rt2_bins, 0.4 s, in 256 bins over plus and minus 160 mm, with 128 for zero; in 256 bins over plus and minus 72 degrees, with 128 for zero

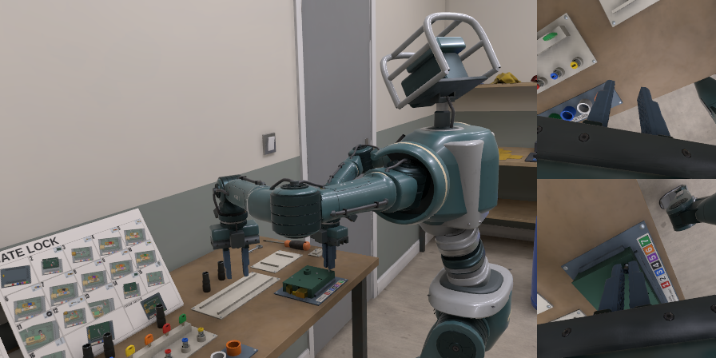R 334 42 54, 1 2 -100, -97 26 0, 8. L 399 387 147, 1 -1 -100, -64 -77 0, 30. Base. Camera -288 1181 595, 58 -79 -21, -81 -58 -5

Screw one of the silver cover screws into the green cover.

0 128 128 124 128 128 128 240 128 128 128 128 128 128 184 128 128 128
